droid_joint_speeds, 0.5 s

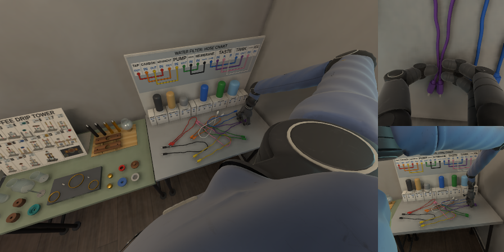R joints 77 83 -121 81 -46 4 103, 470 -863 4, 0 0 -100, 98 -22 0, 7, tips 0 -18 160, 15 11 161, -15 11 161. Torso joints 875. Base. Head -34 52. Camera 116 -54 904, 51 -35 -79, -57 -82 0

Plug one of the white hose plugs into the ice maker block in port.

[0.00, 0.00, 0.00, 0.00, 0.00, 0.00, 0.00, 1.00, 0.000, 0.005, -0.005, 0.000, -0.008, -0.003, 0.000, -0.007, -0.004, 0.000, 0.000, 0.000, 0.000, 0.00, 0.00]
